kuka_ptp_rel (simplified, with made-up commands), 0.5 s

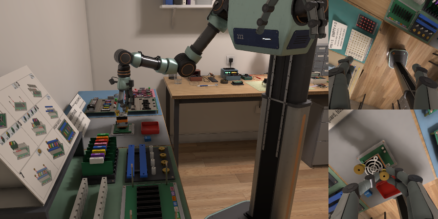R joints 23 22 83 21 -106 138, 525 -384 114, 0 0 -100, -78 -63 0, 13, tips 0 -15 146, 12 14 147, -12 15 146. L joints -2 146 113 -36 69 -77, 411 362 495, 0 0 -100, 0 -100 0, 126, tips 0 75 145, 12 -74 147, -12 -74 147. Torso joints 806. Base. Camera 948 782 526, -45 -83 -33, -88 48 0

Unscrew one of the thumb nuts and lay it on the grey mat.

R: PTP_REL {A1 -0.16, A2 -0.03, A3 0.19, A4 -0.03, A5 -0.32, A6 -59.85}
R: GRIP(0.0)
R: SET_index({index_x 0.0, index_y -0.9, index_z -0.9})
